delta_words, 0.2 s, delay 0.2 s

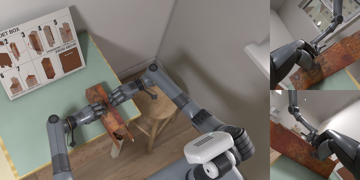R 92 1405 649, -65 65 -40, -55 -76 -35, 19, tips 17 29 124, 25 65 125, 6 65 125, -14 65 121. L 28 1406 590, 66 62 42, -53 78 -33, 26, tips 17 -26 124, 25 -68 125, 6 -68 125, -14 -68 121. Base. Camera 1482, 12 88 46, 99 -13 0

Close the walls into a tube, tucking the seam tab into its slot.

R right 22 up 23 away 14 tipaway 3 tipright 5 open 17t500488500i501511500m500509500r499511500 L right 3 up 21 away 2 tipnear 7 tipleft 11 open 29t500517500i502484500m500484500r499486500 B500500500
